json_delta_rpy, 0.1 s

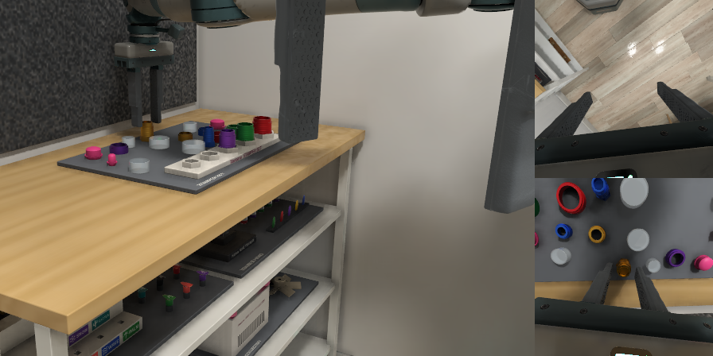R 351 -872 57, 0 0 -100, 96 26 0, 44. L 716 115 266, 0 0 -100, 0 100 0, 128. Base. Camera 951 310 341, -60 -74 -30, -79 62 3

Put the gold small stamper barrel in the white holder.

{"right": {"position": {"x": -0.1, "y": -0.6, "z": -2.2}}}
